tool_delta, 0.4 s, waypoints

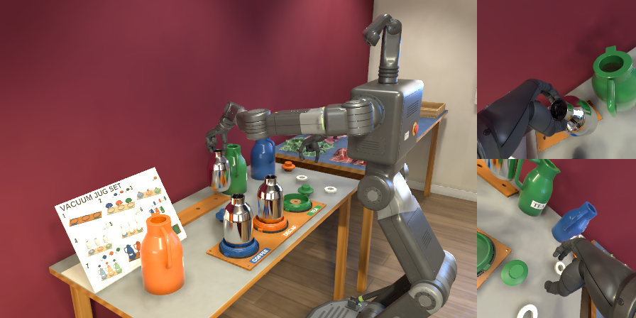R 326 647 1845, 0 100 0, -81 0 58, 55, tips 15 12 124, 24 82 125, 6 82 126, -10 40 66, -21 39 59. L -104 558 1722, -1 100 0, 80 0 -60, 42, tips 15 -17 124, 24 -74 125, 6 -73 125, -10 -42 56, -22 -42 51. Base. Camera 811, -1 33 94, 100 2 0

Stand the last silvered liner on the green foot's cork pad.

R501499500500500500501t500499500i500500500m500500500l500500500 L499591487499501507485t502470492i498515496m500514495r500499500l500500500 B500500500
